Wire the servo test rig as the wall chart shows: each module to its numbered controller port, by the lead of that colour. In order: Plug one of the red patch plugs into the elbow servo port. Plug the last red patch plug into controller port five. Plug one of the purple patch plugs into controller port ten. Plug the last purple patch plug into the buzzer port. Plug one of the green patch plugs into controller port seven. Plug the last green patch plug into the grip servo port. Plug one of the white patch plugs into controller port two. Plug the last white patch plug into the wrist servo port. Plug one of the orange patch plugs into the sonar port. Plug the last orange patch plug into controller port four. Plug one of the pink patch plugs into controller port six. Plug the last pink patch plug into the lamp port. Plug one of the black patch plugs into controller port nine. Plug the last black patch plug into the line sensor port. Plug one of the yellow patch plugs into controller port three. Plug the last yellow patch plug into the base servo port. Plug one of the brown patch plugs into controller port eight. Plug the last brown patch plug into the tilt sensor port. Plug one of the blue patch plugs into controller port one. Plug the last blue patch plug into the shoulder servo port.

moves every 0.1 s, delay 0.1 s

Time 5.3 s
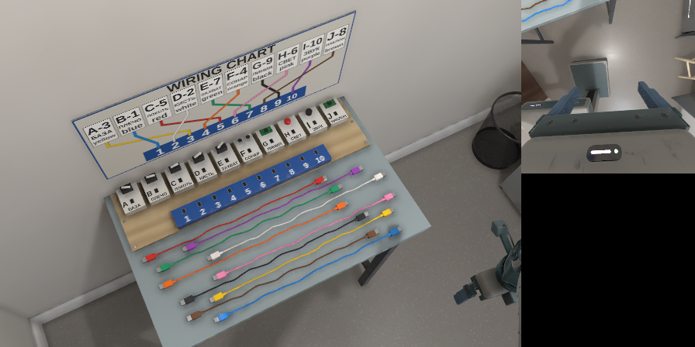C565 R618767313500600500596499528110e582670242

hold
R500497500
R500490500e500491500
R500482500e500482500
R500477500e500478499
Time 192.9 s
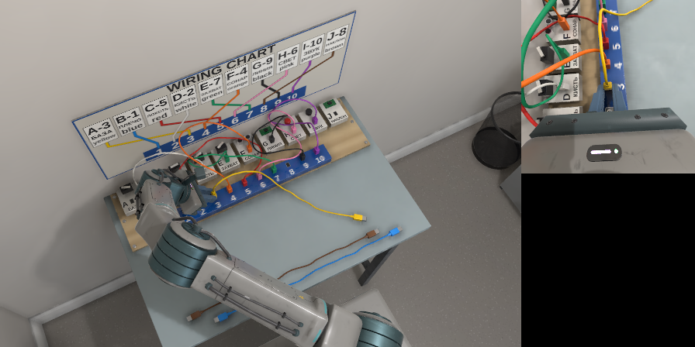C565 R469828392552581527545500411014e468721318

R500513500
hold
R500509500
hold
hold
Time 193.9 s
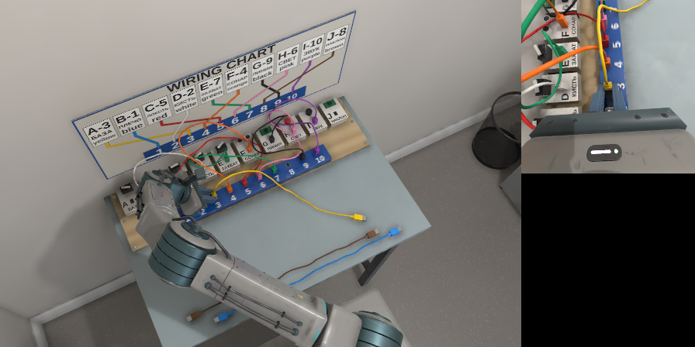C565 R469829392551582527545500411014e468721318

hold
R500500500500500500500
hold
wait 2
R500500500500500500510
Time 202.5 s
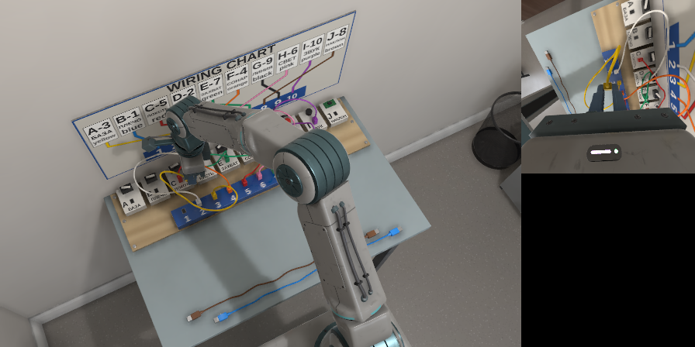C565 R453785385488598486471510595014e519686345

R436504502499496515500
R439510503498496515500
R446524504498496514500
R456538505498496514500
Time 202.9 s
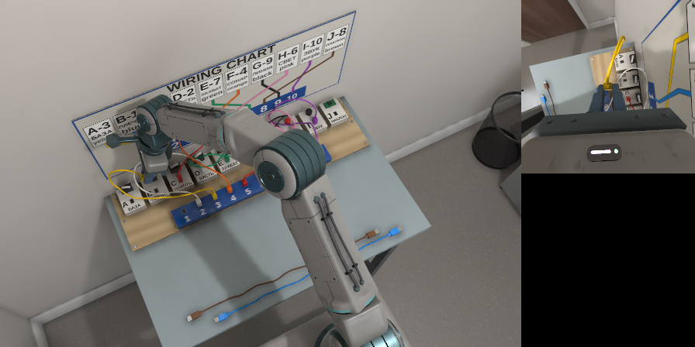C565 R427787386469593482463506593014e511700352

R472549505498496515500
R486555506499496515500
R495554505499497513500
R497548503499497510500
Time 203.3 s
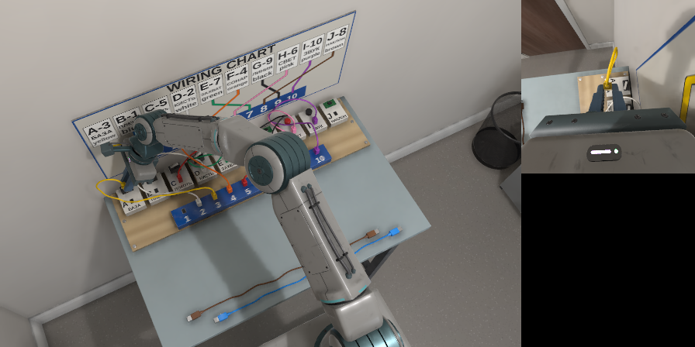C565 R416807388452585477457500590014e512718363

R499537502499498506500
R500525501
R501513500
hold
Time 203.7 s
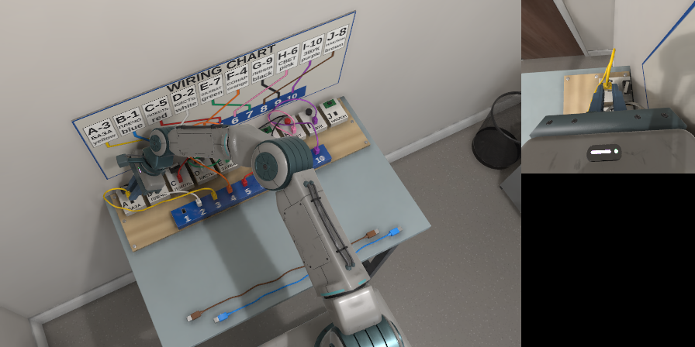C565 R415821389447581475455498589014e513728367

hold
hold
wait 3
R499503502501501500500
R498507503
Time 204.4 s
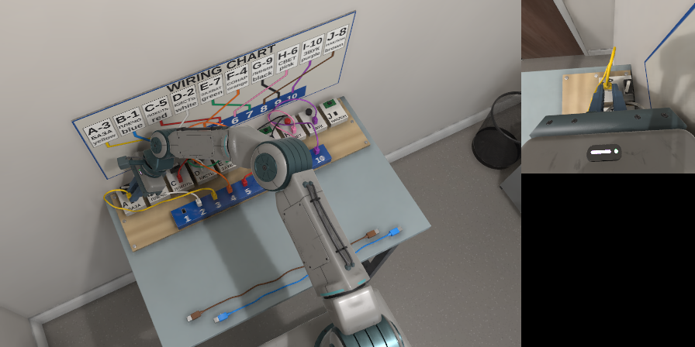C565 R415822389446581476455497589014e512729366

R498508502501501500500
R499506501
R500505500
R500505500
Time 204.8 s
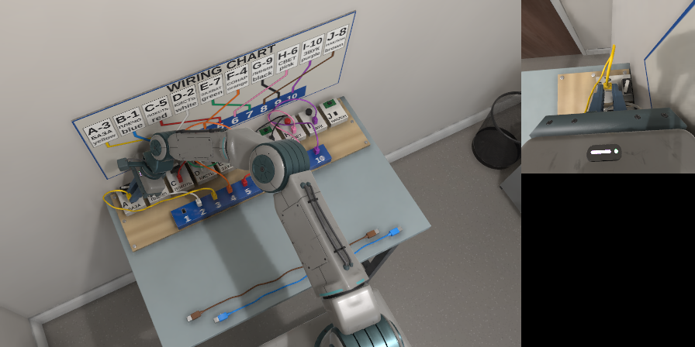C565 R414825389446581477456496590014e511731367

R500506501
R500507501
R500509500
R500511500
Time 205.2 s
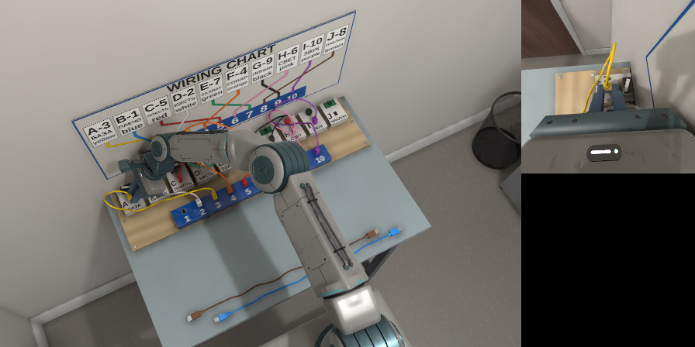C565 R415827390446581477456496590014e511733367

R500512500
R500514500
hold
R500510500
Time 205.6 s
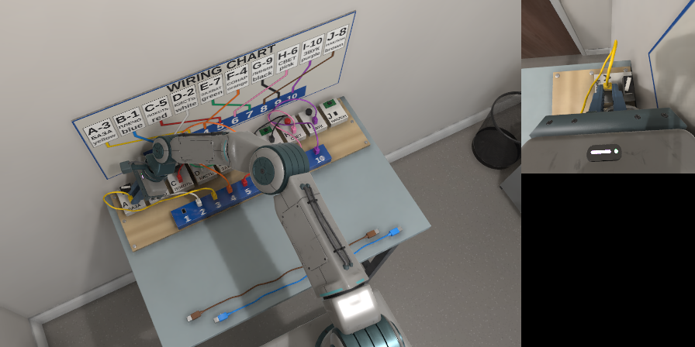C565 R414829390445580477456496590014e511734367

hold
hold
R500504500
R500500500
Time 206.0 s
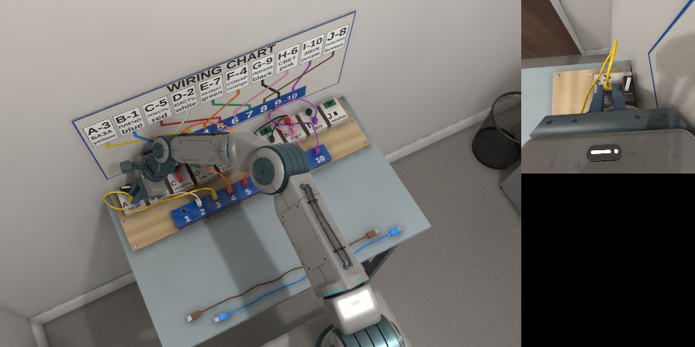C565 R414829390446581477456496590014e511734367

R500499500
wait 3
R500498500
hold
hold
